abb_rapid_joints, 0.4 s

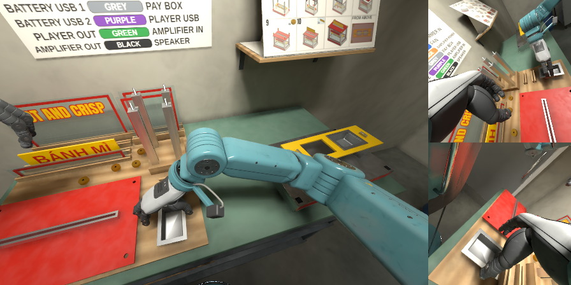R joints 73 7 -73 112 71 -74 -5, 319 115 85, 0 0 -100, -20 98 0, 90, tips 15 -6 125, 21 99 126, 4 99 125. L joints 138 96 -90 123 114 -87 -6, 358 362 289, 0 0 -100, -76 65 0, 30, tips 15 -25 124, 21 -69 126, 4 -69 125. Torso joints 245. Base. Head 0 45. Camera 175 0 482, 71 0 -70, 0 -100 0
T_ROB_R: MoveAbsJ [72.8,6.8,-73.0,111.6,71.0,-74.4,-5.1], vmax, fine, tool0;
T_ROB_R: g_MoveTo 89.9;
T_ROB_R: Set_thumb [15.1,-5.8,124.6];
T_ROB_R: Set_index [20.7,99.3,125.9];
T_ROB_R: Set_middle [4.1,98.9,125.2];
T_ROB_L: MoveAbsJ [138.3,95.6,-89.6,122.9,114.3,-86.6,-5.7], vmax, fine, tool0;
T_ROB_L: g_MoveTo 29.5;
T_ROB_L: Set_thumb [15.1,-24.6,124.1];
T_ROB_L: Set_index [21.2,-69.2,125.7];
T_ROB_L: Set_middle [3.8,-69.1,124.9];
Set_torso [244.9];
Set_base [0.0,0.0,0.0];
Set_head [0.1,44.7];

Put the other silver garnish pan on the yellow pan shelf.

T_ROB_R: MoveAbsJ [69.4,7.8,-75.7,110.2,67.8,-71.5,-7.6], vmax, fine, tool0;
T_ROB_R: g_MoveTo 86.2;
T_ROB_R: Set_thumb [15.1,-4.6,124.6];
T_ROB_R: Set_index [20.7,98.3,125.9];
T_ROB_R: Set_middle [4.1,96.9,125.2];
T_ROB_L: g_MoveTo 29.9;
T_ROB_L: Set_thumb [14.9,-24.5,124.5];
T_ROB_L: Set_index [21.3,-69.5,125.2];
T_ROB_L: Set_middle [4.3,-69.2,124.7];
Set_head [0.2,44.6];
